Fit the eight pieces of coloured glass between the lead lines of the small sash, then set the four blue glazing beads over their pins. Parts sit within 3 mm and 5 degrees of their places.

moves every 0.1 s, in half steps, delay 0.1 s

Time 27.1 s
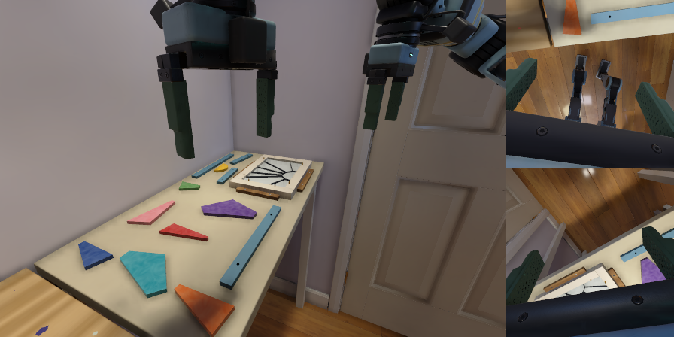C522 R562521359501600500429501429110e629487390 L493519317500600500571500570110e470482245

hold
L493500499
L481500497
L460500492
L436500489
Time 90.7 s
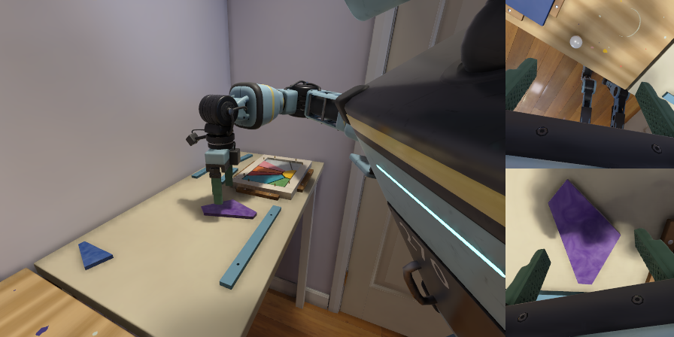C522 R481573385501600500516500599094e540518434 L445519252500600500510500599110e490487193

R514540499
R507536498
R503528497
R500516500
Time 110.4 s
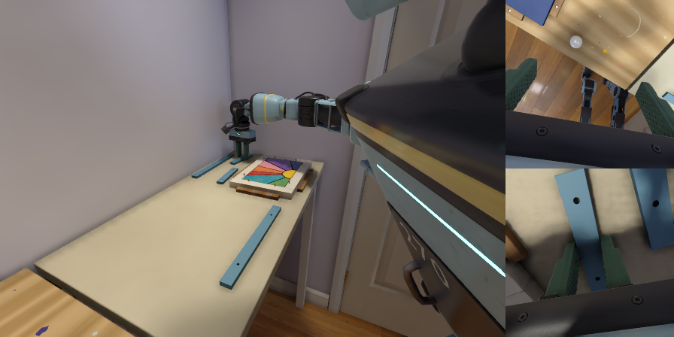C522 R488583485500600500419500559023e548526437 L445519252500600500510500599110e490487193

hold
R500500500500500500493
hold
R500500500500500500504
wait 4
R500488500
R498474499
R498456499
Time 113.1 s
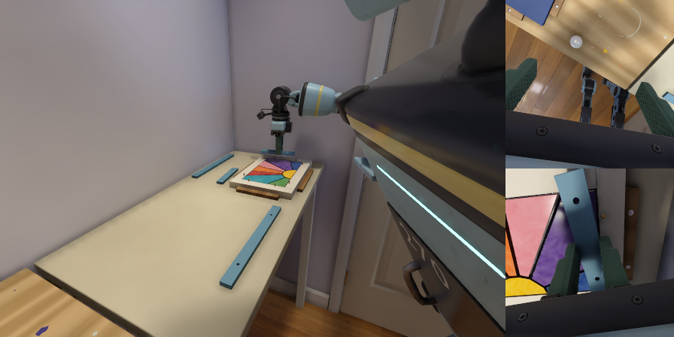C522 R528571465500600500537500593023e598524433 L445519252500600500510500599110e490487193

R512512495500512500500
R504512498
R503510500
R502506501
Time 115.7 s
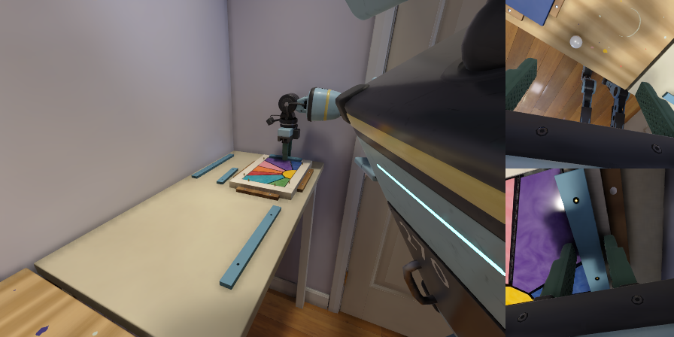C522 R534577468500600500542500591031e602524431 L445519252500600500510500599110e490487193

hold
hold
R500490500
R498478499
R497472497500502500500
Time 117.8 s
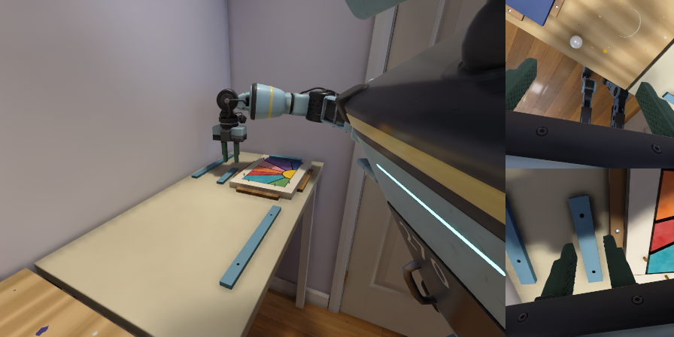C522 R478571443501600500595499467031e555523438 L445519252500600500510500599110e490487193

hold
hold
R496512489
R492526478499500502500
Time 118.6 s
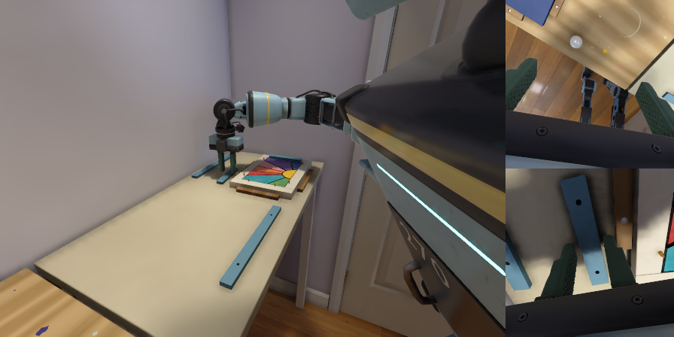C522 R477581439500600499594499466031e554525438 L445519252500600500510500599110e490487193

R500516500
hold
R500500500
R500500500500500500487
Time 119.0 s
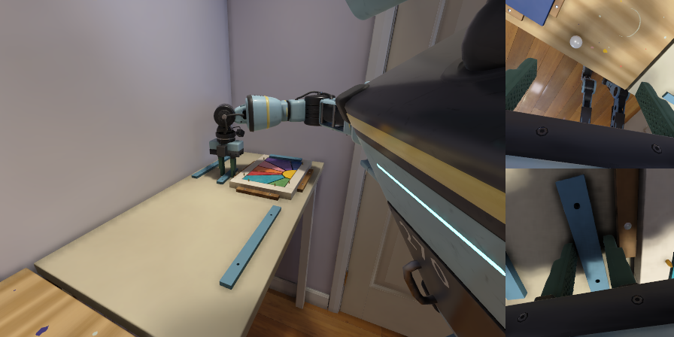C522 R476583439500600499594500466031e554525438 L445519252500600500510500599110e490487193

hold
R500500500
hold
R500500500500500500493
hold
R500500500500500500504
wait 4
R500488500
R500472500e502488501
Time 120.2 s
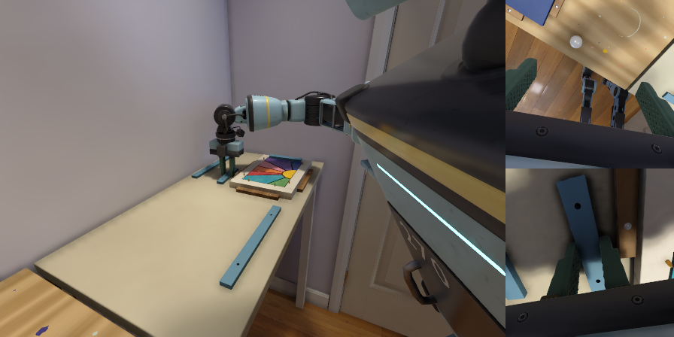C522 R477583439500600499594499466023e554525438 L445519252500600500510500599110e490487193

R500454500
R501444498
R504456495500494500500
R508472491500486500500
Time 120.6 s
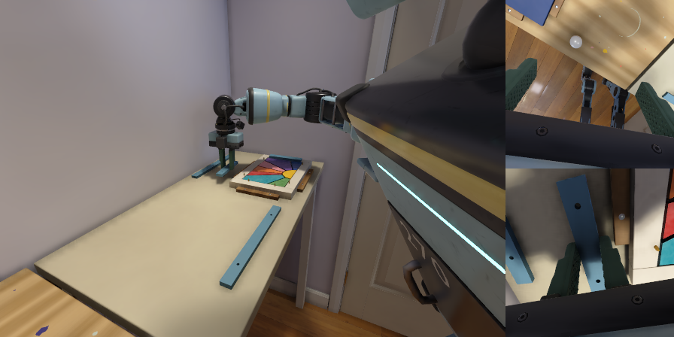C522 R477573439500600499594500466023e554522438 L445519252500600500510500599110e490487193

R518488478500472500500
R527496468500458500500
R536500457500444500500
R542500452500434500500
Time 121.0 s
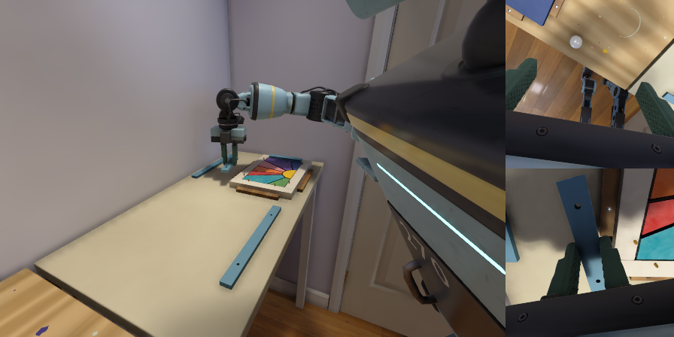C522 R481570434500600500600500491023e559522439 L445519252500600500510500599110e490487193

R545500449500430500500
R545500449498430499500
R543500448498430499500
R543500448498430499500
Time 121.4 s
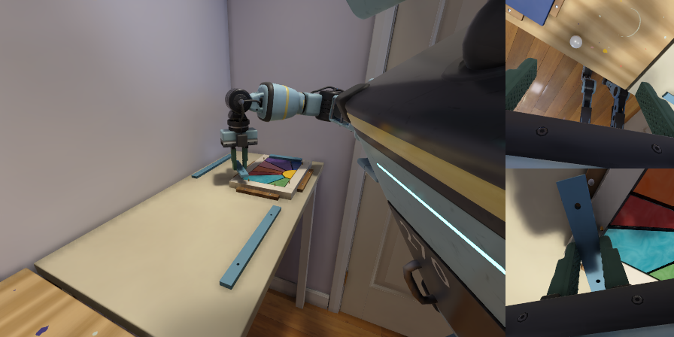C522 R491571423500600500591500542023e567522439 L445519252500600500510500599110e490487193

R544500450500430500500
R542500452500434500500
R537500458500444500500
R528500466498454499500e514506499
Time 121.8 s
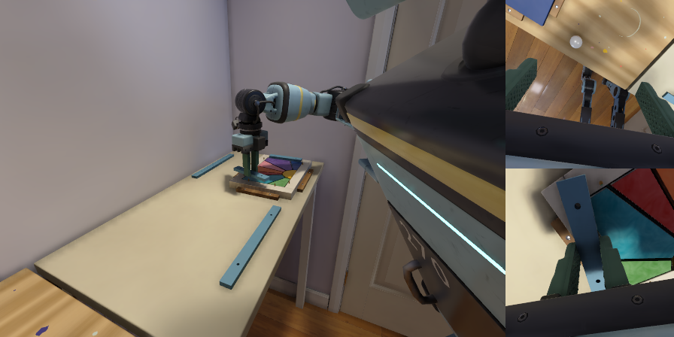C522 R500571412500600500559500581023e572522439 L445519252500600500510500599110e490487193

R517504480498470499500e508506499
R509508489500486500500e504504501
R504510495500496500500e503500500
R501510498e503500500
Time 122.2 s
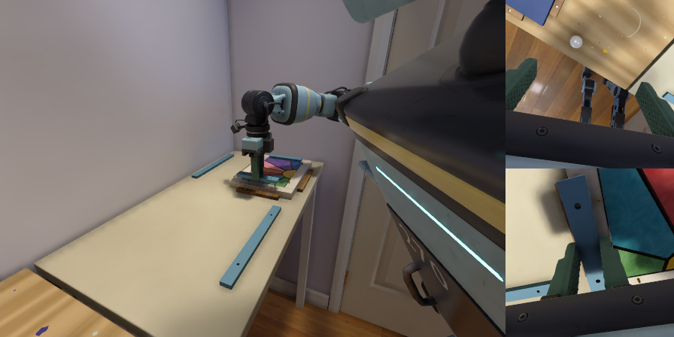C522 R503572408501600500543500590023e574523439 L445519252500600500510500599110e490487194

R499506502e500500500
R499502502500500500500e500500500
R500500500e500500500
Re500500500
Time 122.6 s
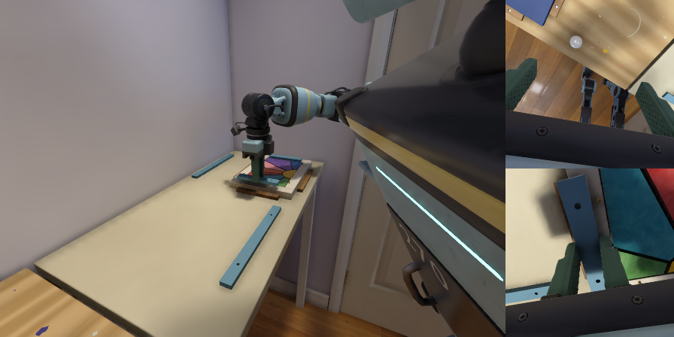C522 R503573408501600499542500591023e574523439 L445519252500600500510500599110e490487194

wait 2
R505500507
R510502513
R512502517
R513502516
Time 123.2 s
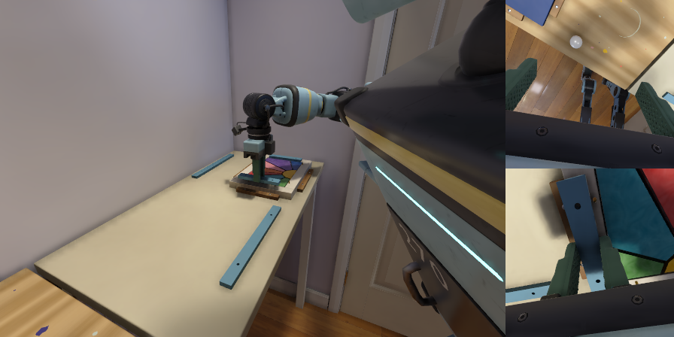C522 R505573410501600499542500591023e576522438 L445519252500600500510500599110e490487193

R508502512
R505504507
R502508501
R500510500
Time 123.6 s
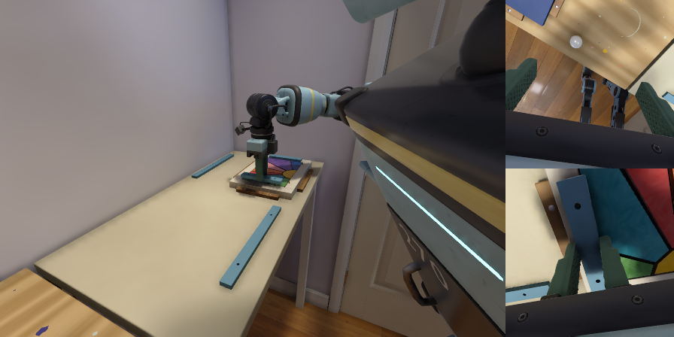C522 R506574412501600499542500591023e579522438 L445519252500600500510500599110e490487193

R500510500
R500510500
R500510500
R500508500
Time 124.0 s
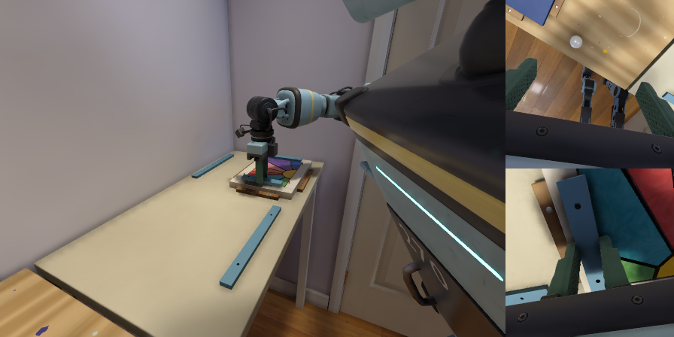C522 R506576412501600499542500591023e579522438 L445519252500600500510500599110e490487193

hold
hold
hold
R500500500500500500510
R500500500500500500508
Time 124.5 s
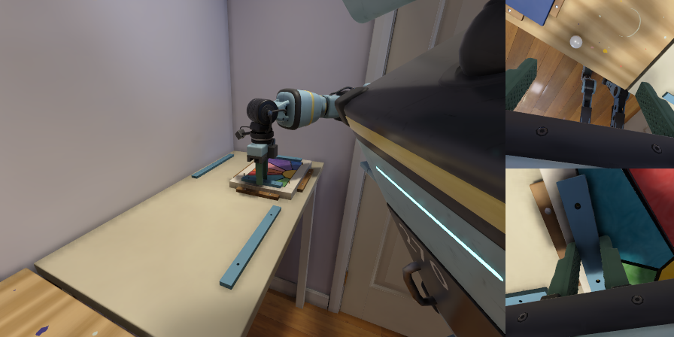C522 R506577412501600499542500591023e579522438 L445519252500600500510500599110e490487193

hold
hold
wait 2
R500492500
R501482498
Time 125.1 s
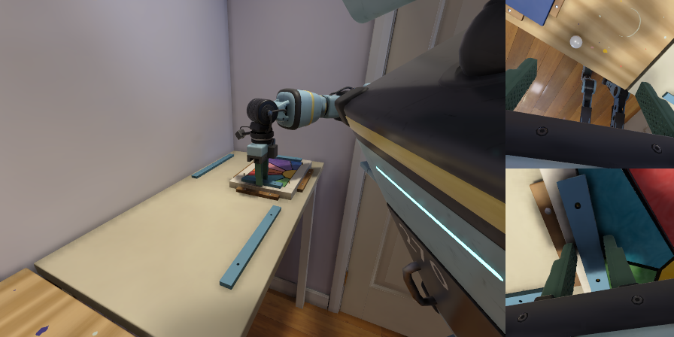C522 R506577412501600499542500591031e579522438 L445519252500600500510500599110e490487193

R500474497
R499472494500496500500
R495482481500488500500
R495494462500476500503
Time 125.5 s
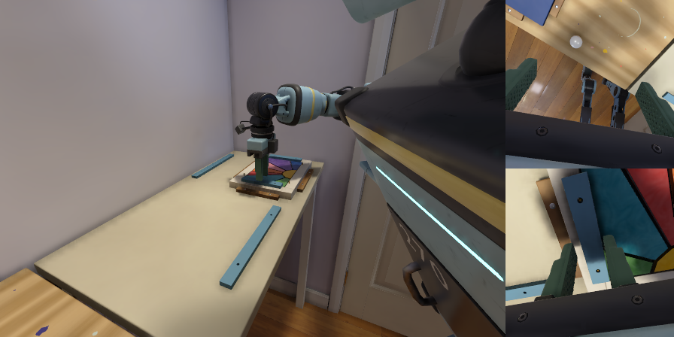C522 R506571411500600499540500591031e577522438 L445519252500600500510500599110e490487194

R491500438500462500500
R488500417500448500500
R485500402500440500500
R483500395499436502500
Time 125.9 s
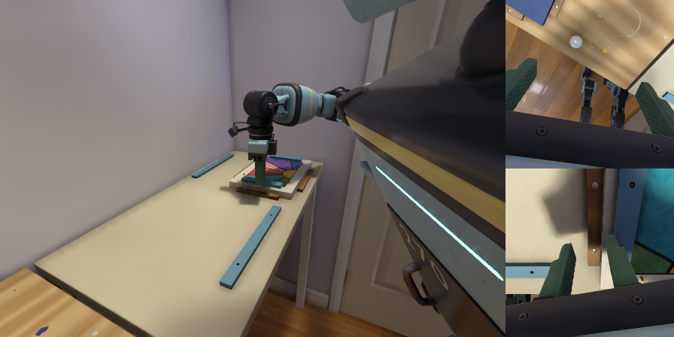C522 R504571396501600500510500600034e565523439 L445519252500600500510500599110e490487194

R484500394499434502500e398504488
R486500392500432500500
R486500392500432500500
R486502392497434500500
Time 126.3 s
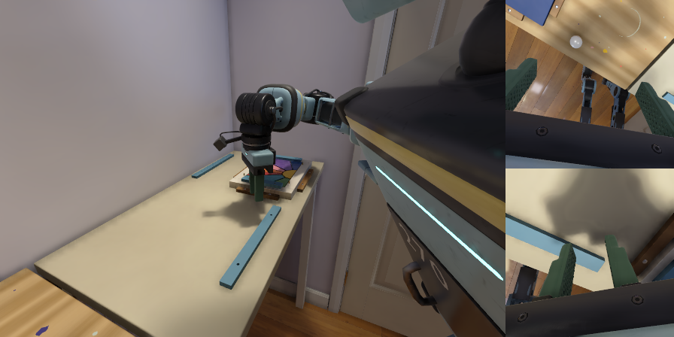C522 R500571373500600501460500592034e541525435 L445519252500600500510500599110e490487194

R484500394497434500500e384502446
R485500396499436502500e387500435
R487500406499444502500e405500437
R490500421498452499500
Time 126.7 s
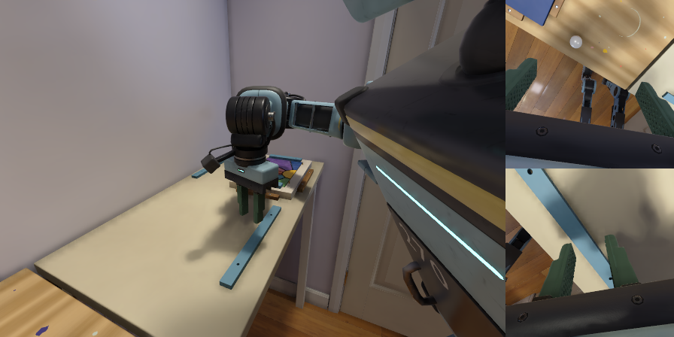C522 R497571350500600500422500562034e517525422 L445520252500600500510500599110e490487194

R492500447500466500500
R496502468499478502500
R497500485
hold
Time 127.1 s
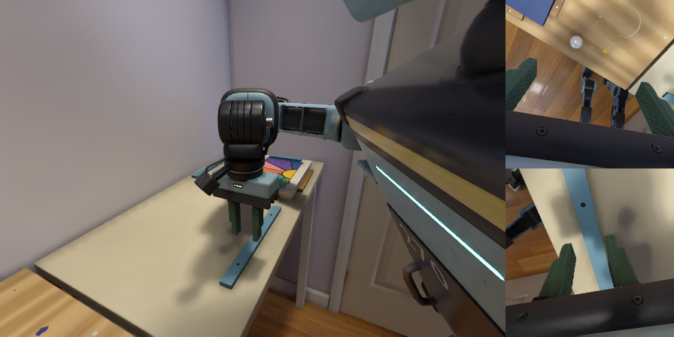C522 R495571340500600500409500542034e509526415 L445519252500600500510500599110e490487193

R500500500
hold
R502502501
R502512510
R505524519
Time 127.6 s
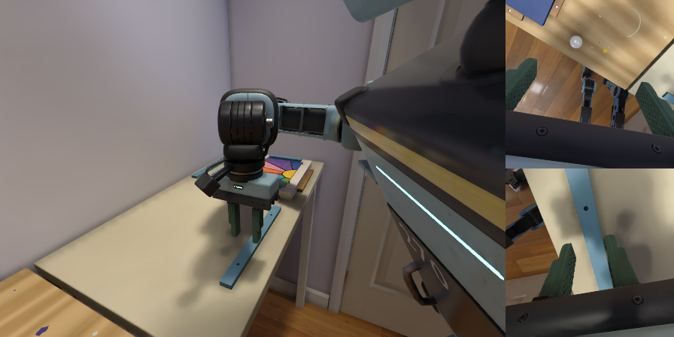C522 R496572340500600500410500543034e510526416 L445519252500600500510500599110e490487193

R506538521
R506546515
R504542508
R500532503
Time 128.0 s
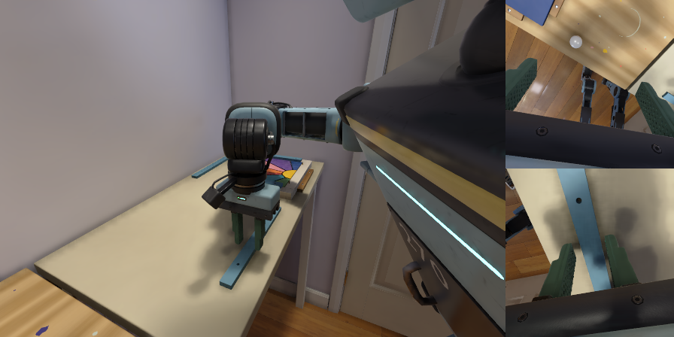C522 R497581344500600499410500543034e514531419 L445519252500600500510500599110e490487193

hold
R500504500
R500500500
R500500500500500500484
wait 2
R500500500
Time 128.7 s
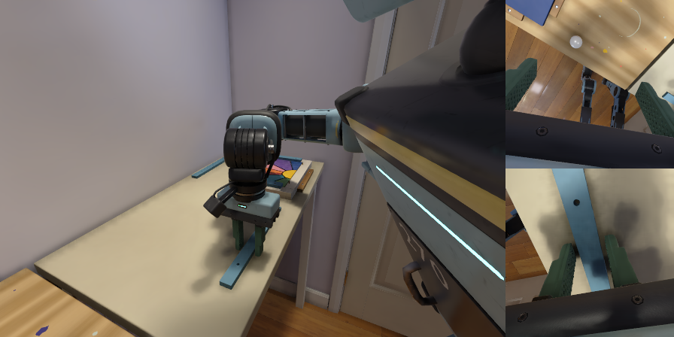C522 R497583344500600500410500543034e514532419 L445519252500600500510500599110e490487193

hold
hold
hold
hold
R500500500500500500493
hold
R500500500500500500504
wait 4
R500486500
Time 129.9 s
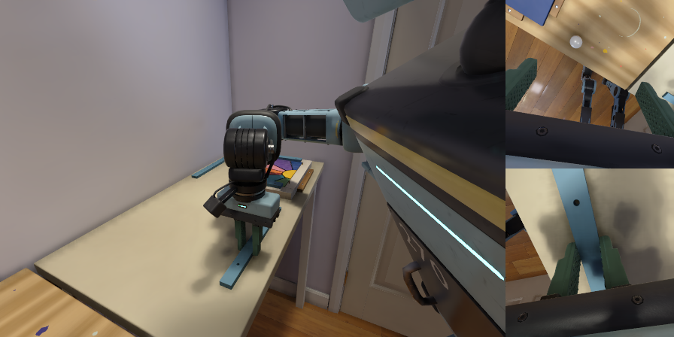C522 R497583344500600500410500543023e514532419 L445519252500600500510500599110e490487193

R500470500
R498452499
R499442502e496464499
R500454513
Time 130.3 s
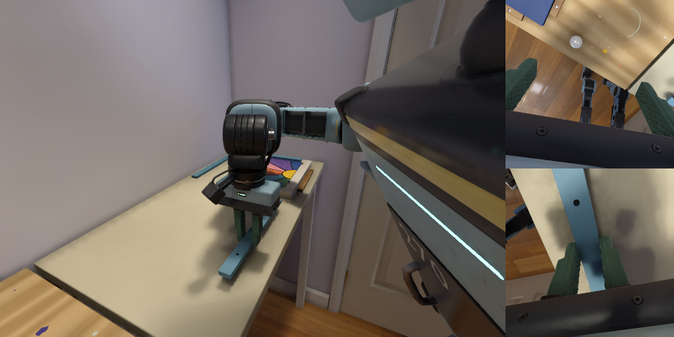C522 R496574344500600499410500543023e513527419 L445519252500600500510500599110e490487193

R499474530
R501490558
R502498585
R510502604
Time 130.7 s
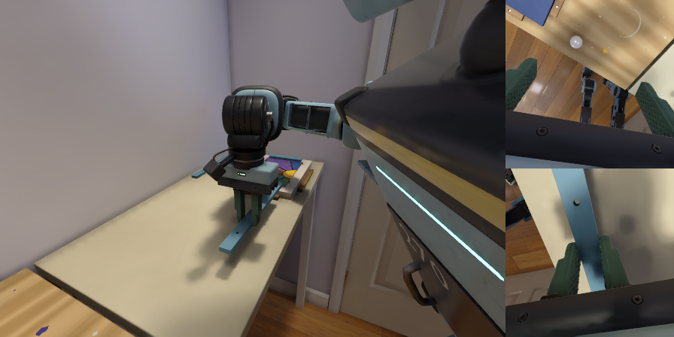C522 R497570355500600499410500543023e525526427 L445519252500600500510500599110e490487193

R518500613
R525500614
R533500611
R544500607
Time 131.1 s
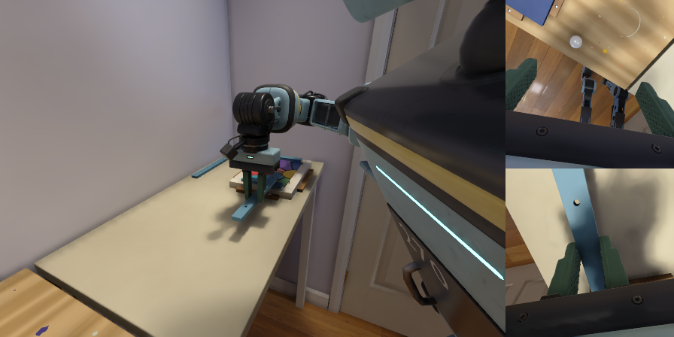C522 R502570380500600499410501543023e553525438 L445519252500600500510500599110e490487193

R552500603502500501500
R562500598e639486498
R571498593503500500500e638490484
R581498588e636492470
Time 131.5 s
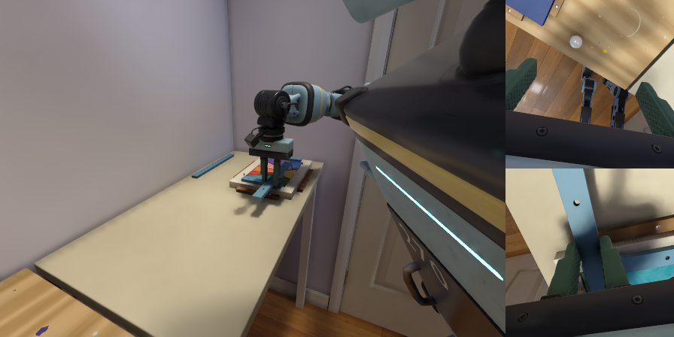C522 R516570401499600499410500543023e584522437 L445520252500600500510500599110e490487193

R585500583e633490459
R580500569e614494454
R569500555
R547504534
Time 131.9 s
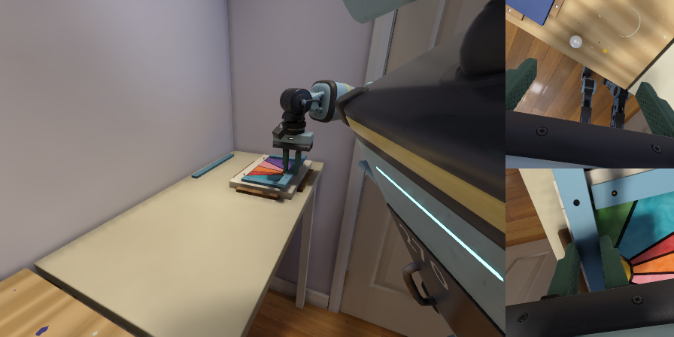C522 R533570416499600499410500543023e609520428 L445519252500600500510500599110e490487193

R526508516
R509510508
R503510503
R500506500
